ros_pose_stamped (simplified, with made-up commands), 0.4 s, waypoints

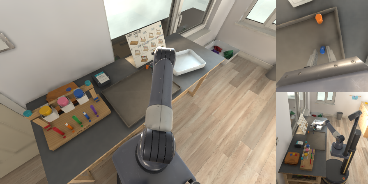R 593 -404 46, 17 3 -98, 17 -99 0, 32. Base. Camera 5 114 784, 51 -31 -80, -52 -86 0
pose: {position: {x: 0.5932, y: -0.4036, z: 0.0463}, orientation: {x: -0.993, y: -0.085, z: -0.087, w: 0.007}}
gripper: {position: 0.0315}
base: {forward: 0.0000, left: 0.0000, turn_left: 0.000}

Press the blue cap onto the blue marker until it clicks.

pose: {position: {x: 0.5937, y: -0.4039, z: 0.0282}, orientation: {x: -0.993, y: -0.085, z: -0.085, w: 0.008}}
base: {forward: 0.0001, left: -0.0001, turn_left: 0.000}
